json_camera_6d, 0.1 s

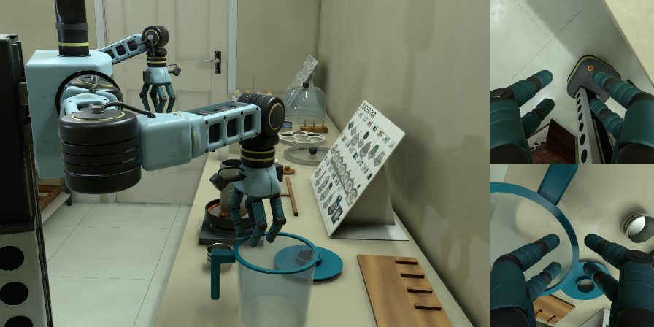R 18 126 875, -3 95 30, -55 -27 79, 26, tips 19 -21 131, 19 21 131, -19 21 131, -19 -21 131. L -273 -170 1509, -2 95 30, 74 22 -64, 42, tips 18 29 131, 19 -29 131, -19 -29 131, -19 29 131. Base. Camera 521, 2 -95 -31
{"right": {"position": [0.018, 0.126, 0.875], "rotation": [-0.836, 0.145, -0.529, -0.548, -0.267, 0.793], "gripper": 0.026, "thumb": [0.019, -0.021, 0.131], "index": [0.019, 0.021, 0.131], "middle": [-0.019, 0.021, 0.131], "ring": [-0.019, -0.021, 0.131]}, "left": {"position": [-0.273, -0.170, 1.509], "rotation": [0.674, -0.212, 0.708, 0.739, 0.219, -0.637], "gripper": 0.042, "thumb": [0.018, 0.029, 0.131], "index": [0.019, -0.029, 0.131], "middle": [-0.019, -0.029, 0.131], "ring": [-0.019, 0.029, 0.131]}, "base": [0.000, 0.000, 0.000]}

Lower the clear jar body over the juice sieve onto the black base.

{"right": {"position": [0.018, 0.134, 0.878], "rotation": [-0.841, 0.145, -0.522, -0.541, -0.268, 0.797], "gripper": 0.026, "thumb": [0.019, -0.021, 0.131], "index": [0.019, 0.021, 0.131], "middle": [-0.019, 0.022, 0.131], "ring": [-0.019, -0.022, 0.131]}, "left": {"position": [-0.273, -0.170, 1.509], "rotation": [0.674, -0.212, 0.708, 0.739, 0.218, -0.638], "gripper": 0.043, "thumb": [0.018, 0.029, 0.131], "index": [0.019, -0.029, 0.131], "middle": [-0.019, -0.030, 0.131], "ring": [-0.019, 0.029, 0.131]}, "base": [0.000, 0.000, -0.001]}
